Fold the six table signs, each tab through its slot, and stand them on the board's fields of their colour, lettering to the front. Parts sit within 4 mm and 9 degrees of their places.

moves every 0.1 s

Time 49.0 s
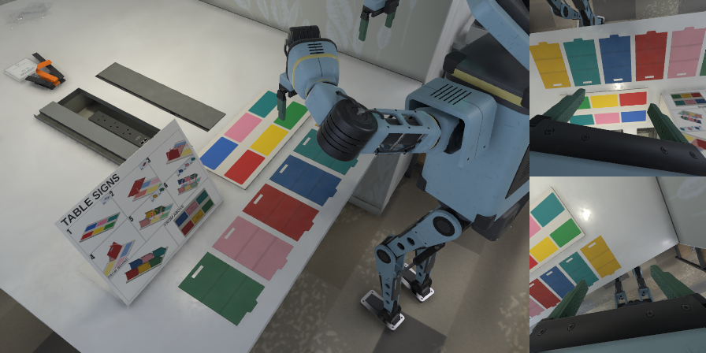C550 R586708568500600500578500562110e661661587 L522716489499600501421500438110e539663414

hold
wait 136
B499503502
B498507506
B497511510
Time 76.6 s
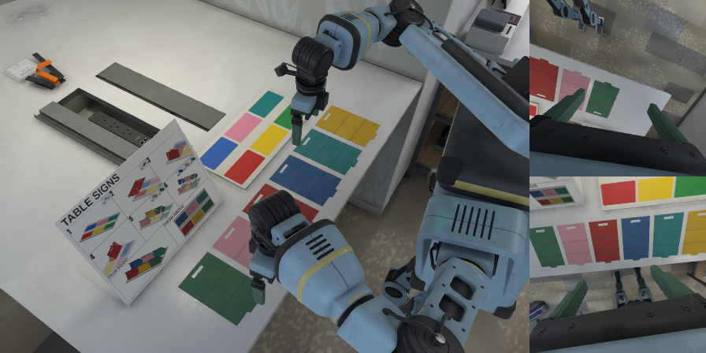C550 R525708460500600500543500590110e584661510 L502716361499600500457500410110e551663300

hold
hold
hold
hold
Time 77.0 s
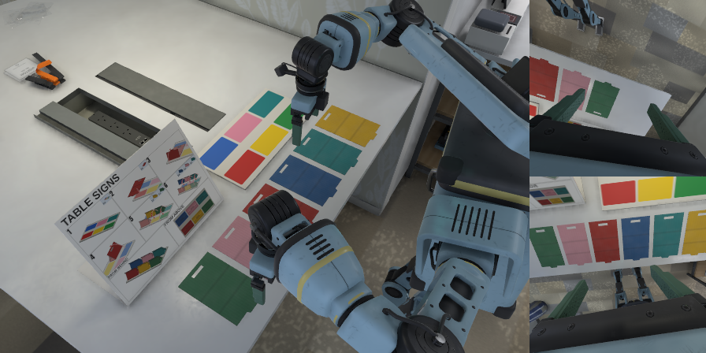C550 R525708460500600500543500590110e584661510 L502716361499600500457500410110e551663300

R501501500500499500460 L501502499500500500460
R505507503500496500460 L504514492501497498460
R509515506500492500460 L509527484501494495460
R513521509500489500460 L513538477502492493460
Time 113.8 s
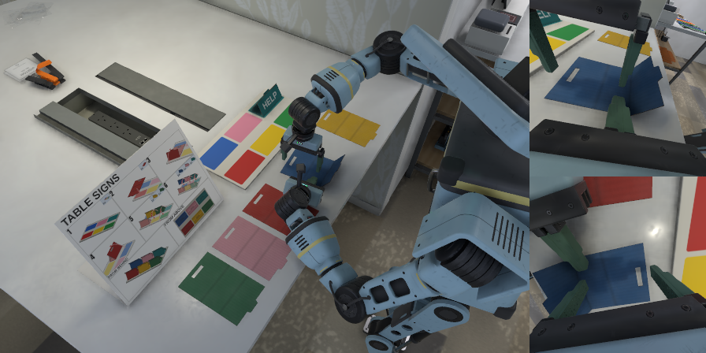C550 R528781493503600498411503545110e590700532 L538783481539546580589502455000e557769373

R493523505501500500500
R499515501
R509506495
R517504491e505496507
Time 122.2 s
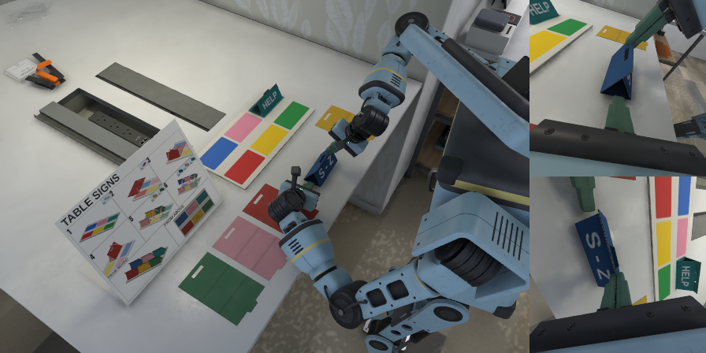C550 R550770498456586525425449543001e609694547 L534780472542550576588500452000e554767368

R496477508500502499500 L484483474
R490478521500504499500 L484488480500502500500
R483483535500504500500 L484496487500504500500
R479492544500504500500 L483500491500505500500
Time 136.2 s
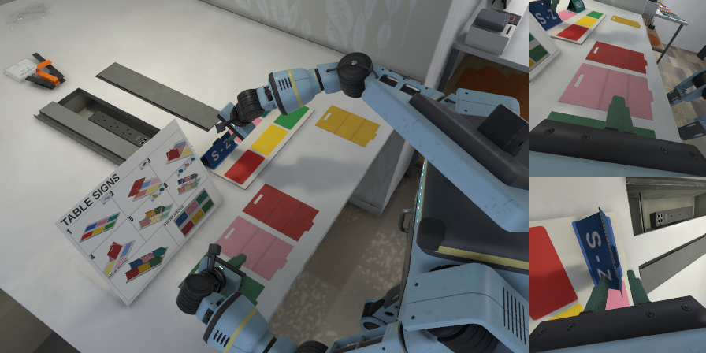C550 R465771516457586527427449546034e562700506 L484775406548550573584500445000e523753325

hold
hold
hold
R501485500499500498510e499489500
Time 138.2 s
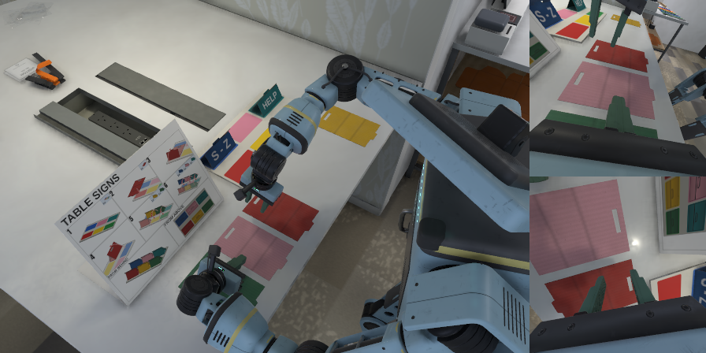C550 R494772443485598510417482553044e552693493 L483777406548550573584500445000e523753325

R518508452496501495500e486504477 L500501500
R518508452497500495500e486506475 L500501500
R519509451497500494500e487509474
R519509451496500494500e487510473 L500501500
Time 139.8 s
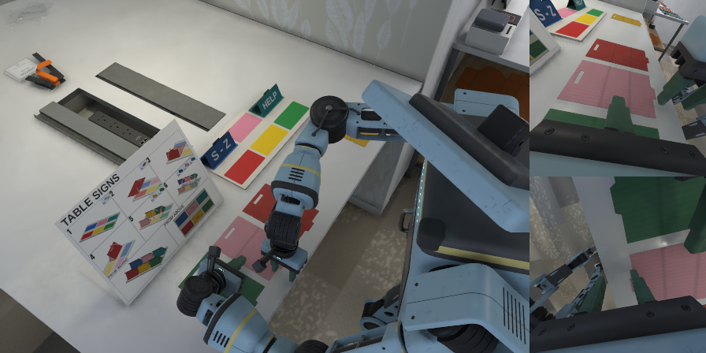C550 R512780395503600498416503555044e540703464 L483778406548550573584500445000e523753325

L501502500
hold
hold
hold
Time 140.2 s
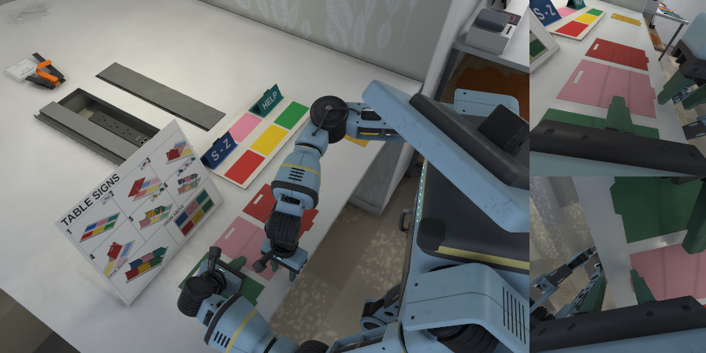C550 R512780395503600498416503555044e540703464 L484778406548550573584500445000e523753325

hold
hold
hold
hold
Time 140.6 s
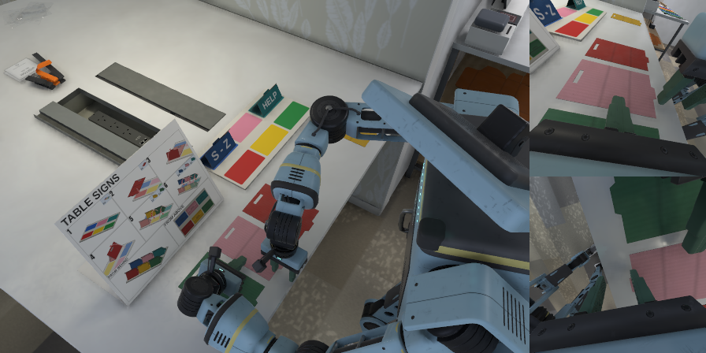C550 R512780395503600498416503555044e540703464 L484778406548550573584500445000e523753325

hold
hold
R506508497e500501498 L500508507
R511515494e500505496 L499516513
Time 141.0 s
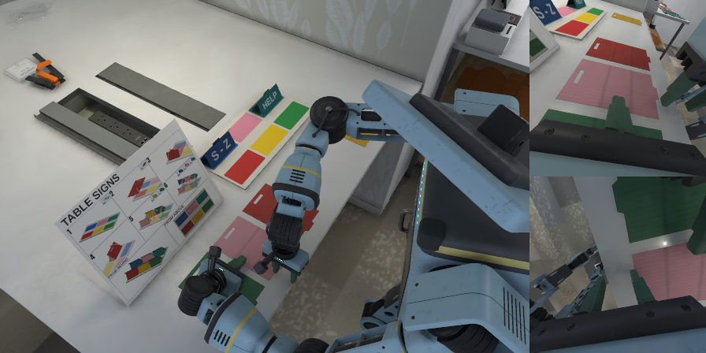C550 R514783394503600499416503555044e540703464 L484780408548550573584500445000e523753326

R509516495e500508497 L500518511
R501511500e500506499 L500515504
R490506507e501503502 L500512499
R482502511
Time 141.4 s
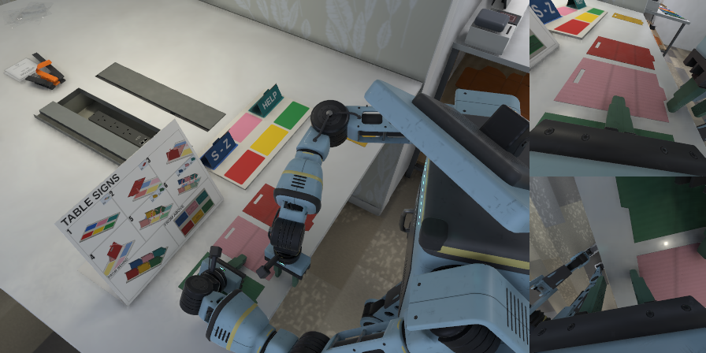C550 R515786394503600498416503555043e540705463 L483783410548548573583501445000e523753330

R483503511 L500514499
R489502507 L500516499
R490495507 L499517499
R489488507
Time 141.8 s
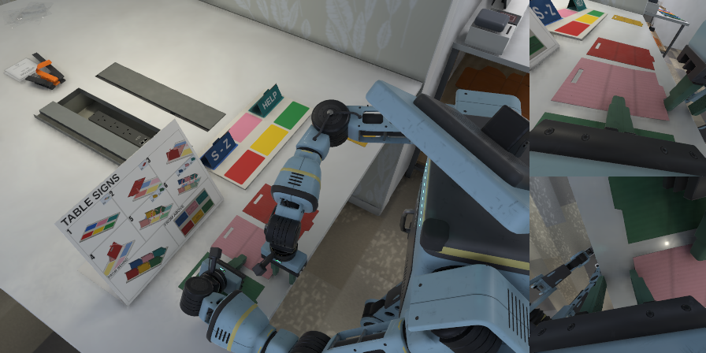C550 R513785396504600498416505554042e540706464 L483783410548547574584502445000e523753330

R487479507
R484476509 L501517498
R480477512
R475482516
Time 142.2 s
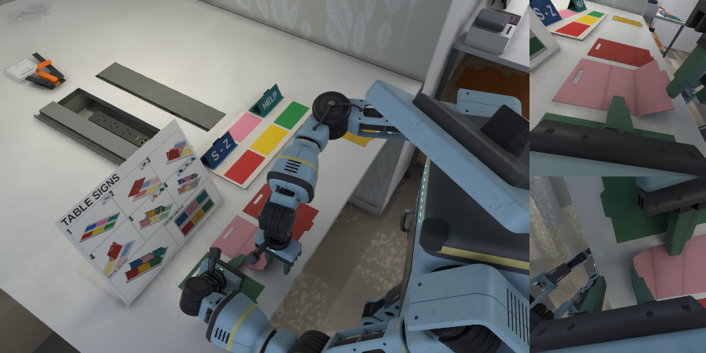C550 R508775399504600498416504554043e540701466 L483783410548547574584502445000e523753330

R466493523500499501500e500495505
R460502527e500501502
R468493521500499500500e500497501
R479480514500499500540
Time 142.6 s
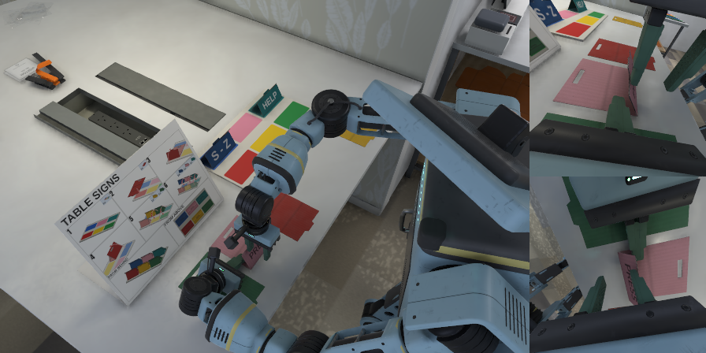C550 R495774408504600498416504553043e540700467 L483783411548546575584502445000e523753330

R476485518500500501540
R469501526501500501540 L503517497495499501500
R465516531501500501540 L506518495495498501500
R466524530500500501540 L509519493495498501500
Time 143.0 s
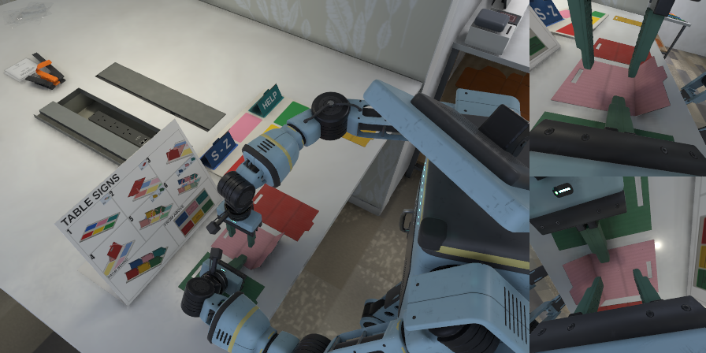C550 R482775419503600499415503553061e540702466 L484783410546547575585502447000e524754329

R476530521500500500540 L509519493
R485531512500500501540
R492523504500500501528
R498514500e500503496
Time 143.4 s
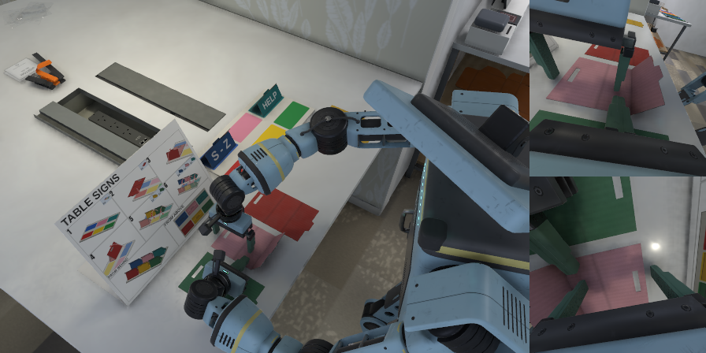C550 R477785424502600498415503553110e540710461 L485783409546547576585502447000e525756327

R507506494
R515503490
R512502492
R508500493
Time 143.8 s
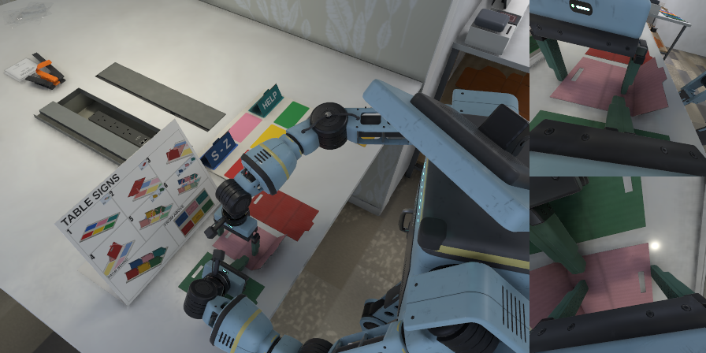C550 R480786423501600499416501554110e541709464 L485783409546547575585502447000e525756327

R505494493 L503519497
R504485493
R508471490497499495500
R514463486494498492500
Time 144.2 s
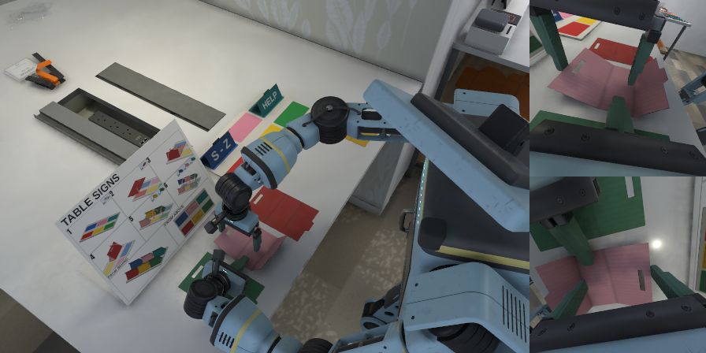C550 R482777421504600498416505554110e540705466 L485783409546547576585502447000e525756327

R521465482494498492500
R525474482496499493500e501485509
R522492488498501496500 L503516497
R517509495499503499500 L502513497
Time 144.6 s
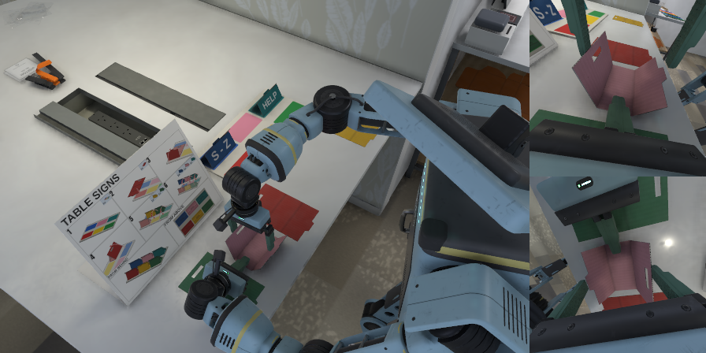C550 R491769415510599493417512554110e541699470 L485783409546547575585502447000e525756327

R509511499500503500500 L502512498
R502504500
hold
hold
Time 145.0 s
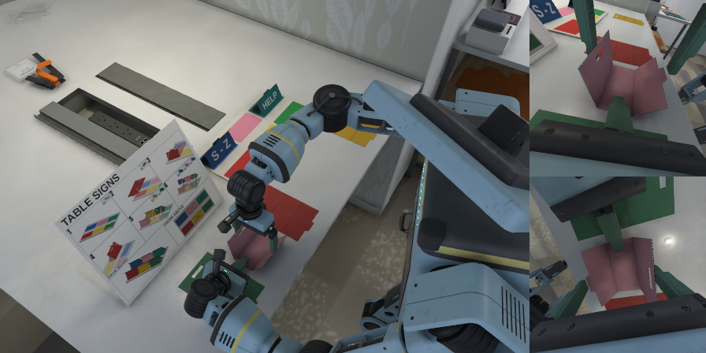C550 R493771415510599493418512556110e542700472 L485783409546548575585502447000e525756326

hold
hold
R499502500
R498503500
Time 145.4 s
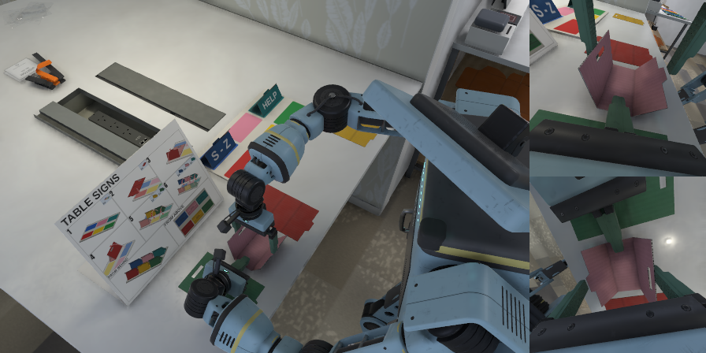C550 R493771415510599493418512556110e542700472 L485783409546548575585502447000e525756326

hold
hold
hold
hold
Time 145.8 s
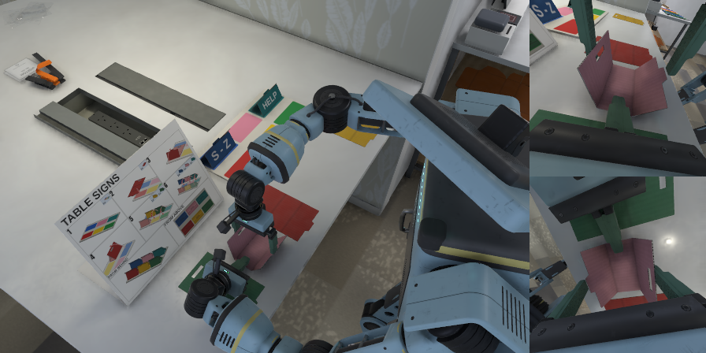C550 R493772415510599493418512556110e542701471 L485783409546548575585502447000e525756326

hold
hold
hold
hold
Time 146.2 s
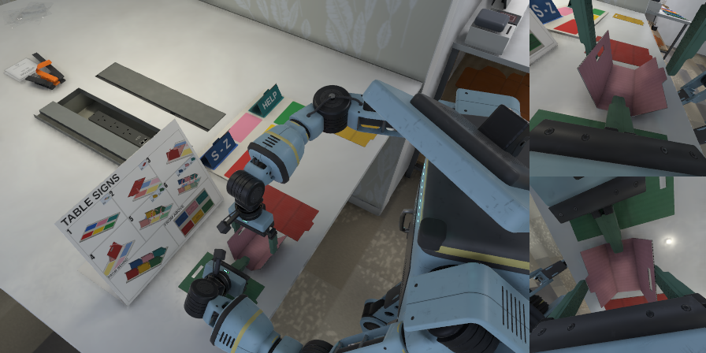C550 R493772415510599493418512556110e542701471 L485783409546548575585502447000e525756326

hold
hold
hold
hold
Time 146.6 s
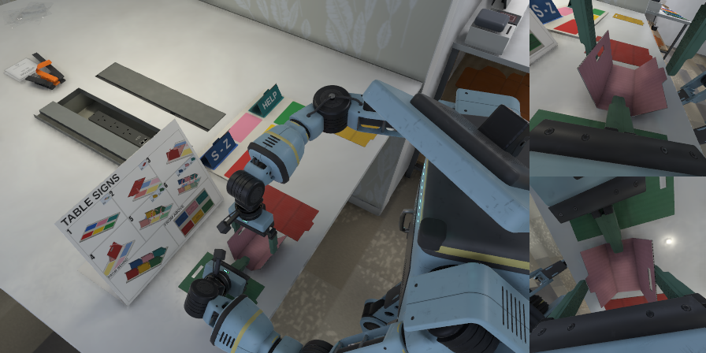C550 R493772415510599493418512556110e542701471 L485783409546548575585502447000e525756326

hold
hold
hold
hold
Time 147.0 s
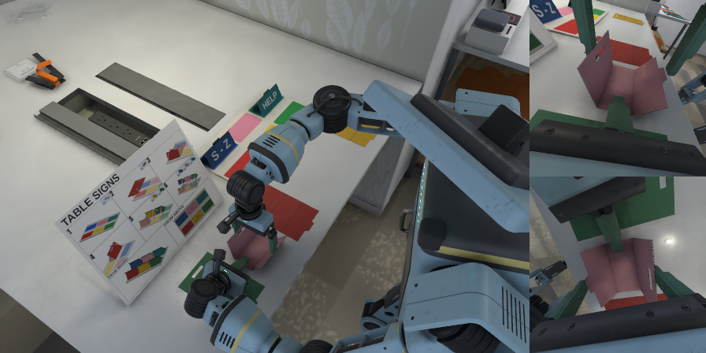C550 R493772415510599493418512556110e542701471 L485783409546548575585502447000e525756326

hold
hold
hold
hold
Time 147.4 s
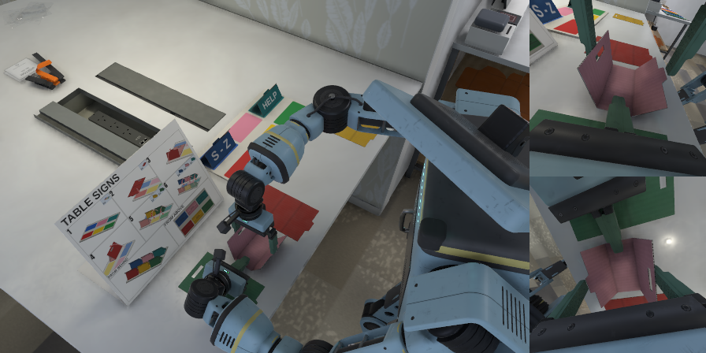C550 R493772415510599493418512556110e542701471 L485783409546548575585502447000e525756326

hold
hold
hold
hold
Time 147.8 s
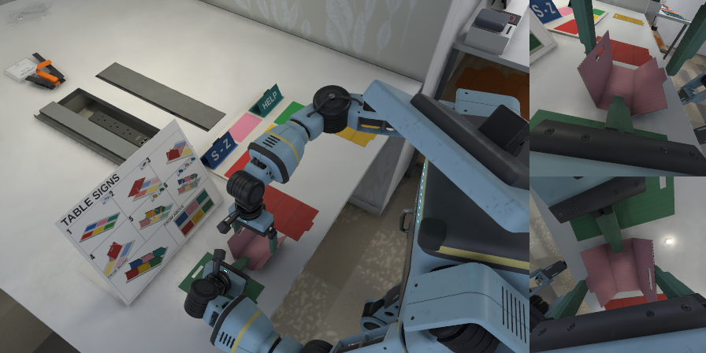C550 R493772415510599493418512556110e542701471 L485783409546548575585502447000e525756326

hold
hold
hold
hold
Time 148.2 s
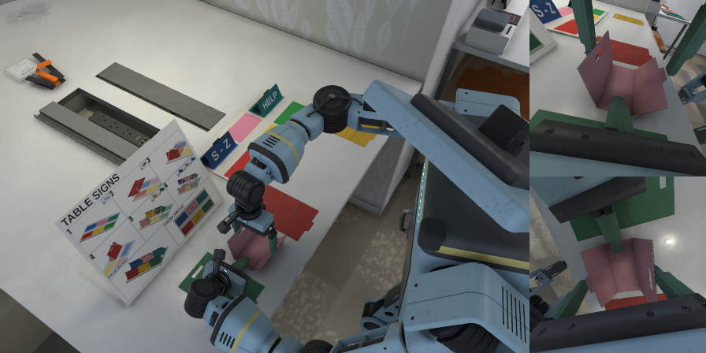C550 R493772415510599493418512556110e542701471 L485783409546548575585502447000e525756326

hold
hold
hold
hold
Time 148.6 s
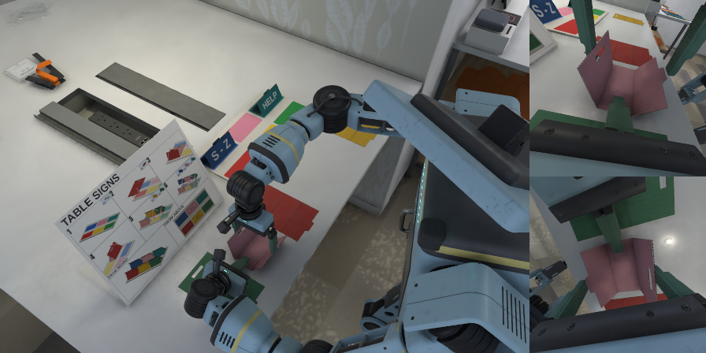C550 R493772415510599493418512556110e542701471 L485783409546548575585502447000e525756326

hold
hold
R514504503499501499500 L500512499497503500500
R529508506 L500512499497505500500
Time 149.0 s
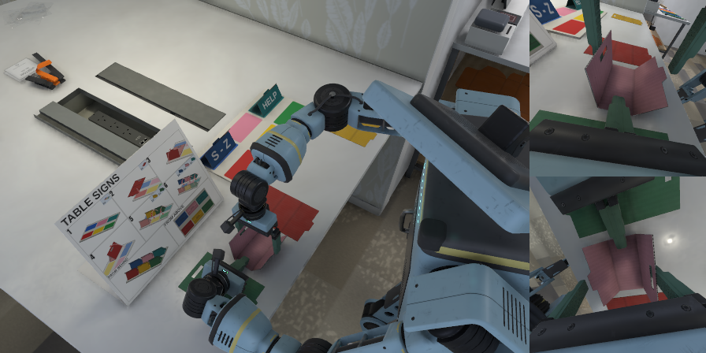C550 R495772415510599493418513556110e542701474 L485783409547548574584502446000e525755327

R531512511503501504500
R525513514506501509460
R508510514509500512460e504488510
R490505513510500513460
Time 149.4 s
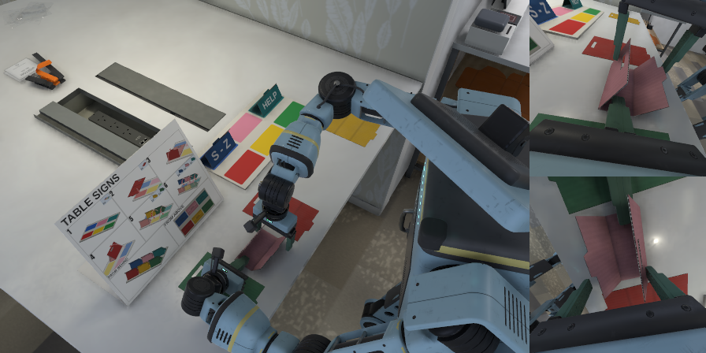C550 R505777421496600502418495557087e546699483 L485783409549548573582502443000e524754328

R482501512511500514460
R482501512511500515460 L501512498
R489501508511500515462
R495502503511501515500
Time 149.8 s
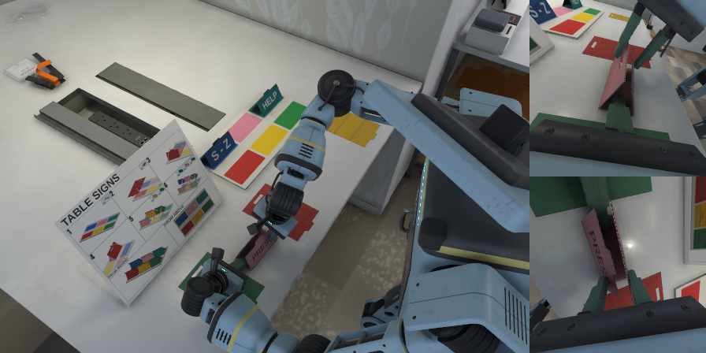C550 R499777425474595518423468555030e545695480 L485783409549548573582502443000e524754329

R498500500511500515500
R498500499510500515500
R499501499506500510500
R500501499502500503500
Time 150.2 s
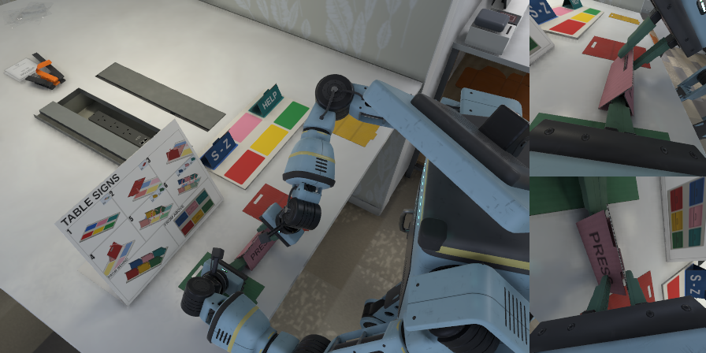C550 R499777425458586528430449550028e543694475 L485783409549548573582502443000e524754329

R501501500
R501501499500500499489
hold
R499499500
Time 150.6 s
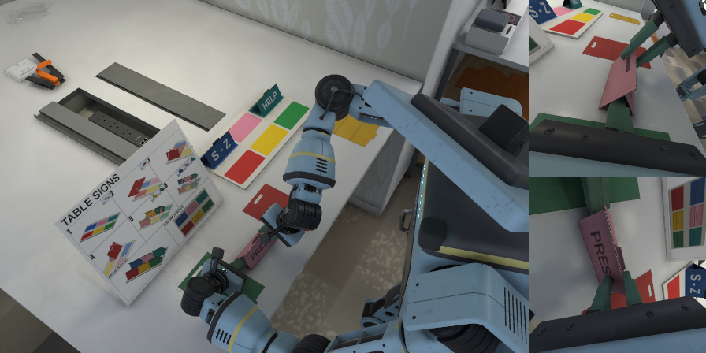C550 R500777425459586529429450550021e542694474 L485783409549548573582502443000e524754329

hold
hold
R499496500501500501510e499494498
R499492501501500501493e500491498 L501511497
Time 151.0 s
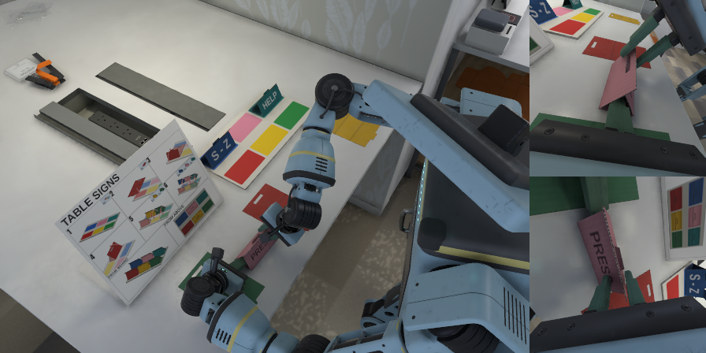C550 R500776425459586529429450550026e542693474 L485783409549548573582502443000e524754329

R499490501 L499505494
R498491501 L497499492
R499495500 L498497494
hold
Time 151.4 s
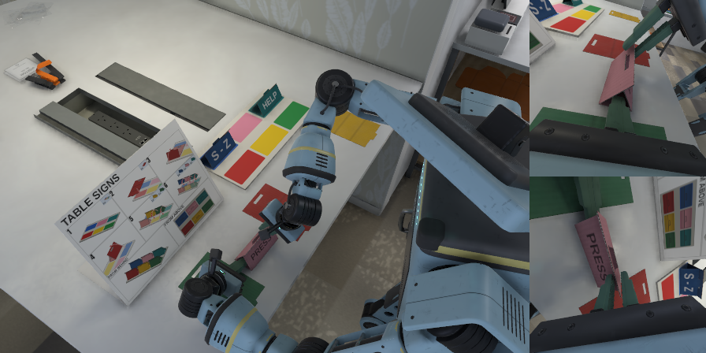C550 R499772425458586529430449550013e543690475 L484782407549550572582500443000e523754327

hold
R500502500500500500487
L500502500
hold
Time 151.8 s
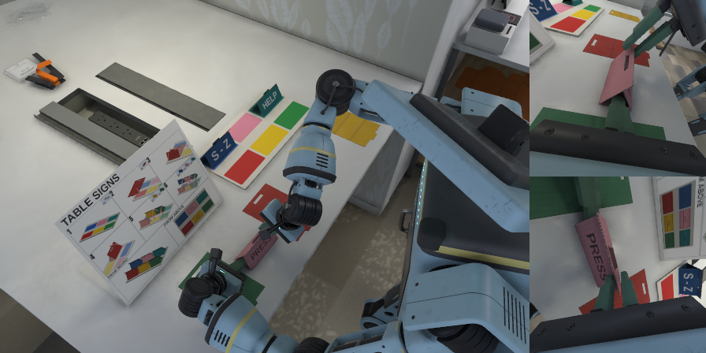C550 R499772425458586529430449550013e543690475 L484782407549550571582500443000e523753327

hold
hold
hold
hold
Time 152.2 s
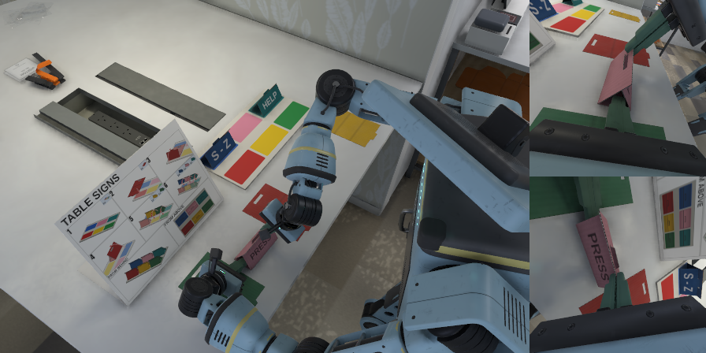C550 R499772425458586529430449550001e543690474 L484782407549550571582500443000e523753327

hold
L499501498
R501498500 L493498490
R500492501 L487494481
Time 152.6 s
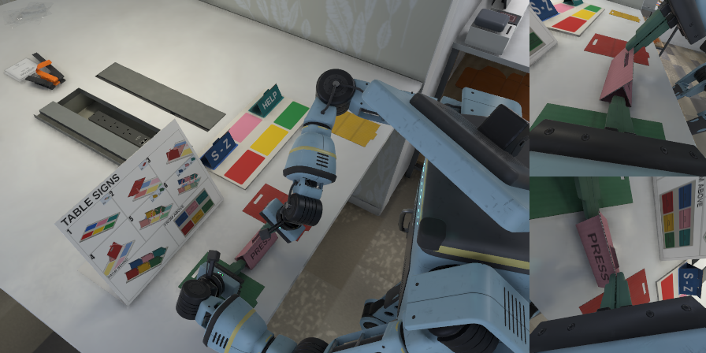C550 R499772425458586529430449550001e543690475 L483781405549550571582500443000e522753326

R500482504 L483488475
R501476509 L484484477
R501478525 L495488493
R501484542e519484536 L508496511
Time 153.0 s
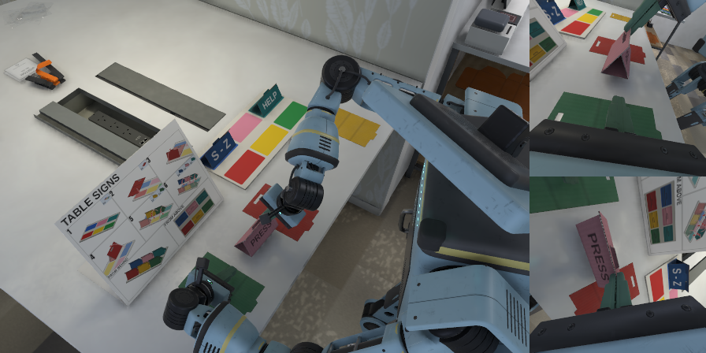C550 R500762433458586529430449549001e546684481 L478776398549550572583500444000e520749323

R501492552e523488541 L514500521
R501497554500499499500e526494540 L514500521
R501500553e528498539 L513501520
R501500553e530498536 L513499520
